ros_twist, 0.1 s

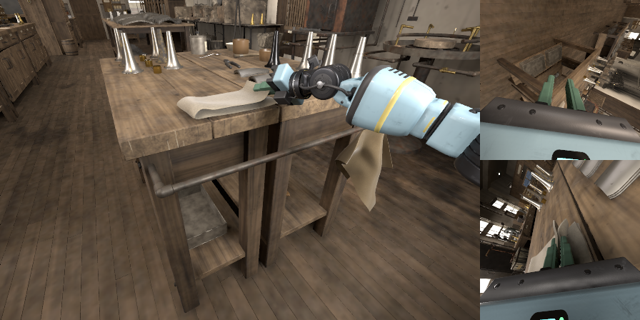R 811 -409 889, 92 26 -28, 1 -73 -68, 5. L 631 316 994, 77 -27 -57, 54 -19 82, 24. Camera 268 -43 1078, 73 -41 -55, -49 -87 0

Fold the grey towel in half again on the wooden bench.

right_twist: {linear: {x: 0.000, y: 0.000, z: 0.000}, angular: {x: 0.02, y: -0.02, z: 0.00}}
right_gripper: {position: 0.020}
left_twist: {linear: {x: 0.000, y: 0.000, z: 0.000}, angular: {x: 0.00, y: 0.00, z: 0.00}}
left_gripper: {position: 0.024}
